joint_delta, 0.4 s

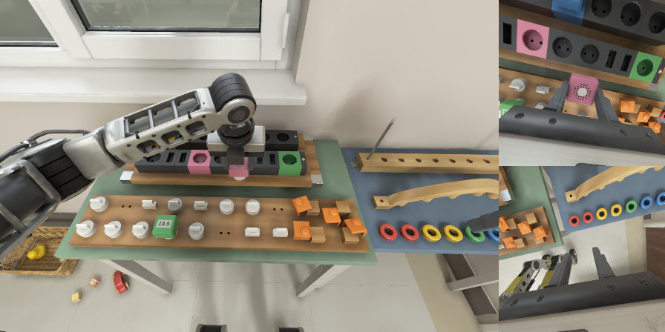R joints 82 110 -88 138 -97 76 -151, 268 -392 207, 17 0 -98, 0 -100 0, 40. L joints 59 19 -69 100 52 -100 71, 439 36 137, 17 0 -99, 1 -100 0, 47. Torso joints 454. Base. Head 2 52. Camera 115 2 540, 62 2 -78, 3 -100 0

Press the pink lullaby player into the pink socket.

R499500499500499500501500 L534610560475560511370490 B500500500
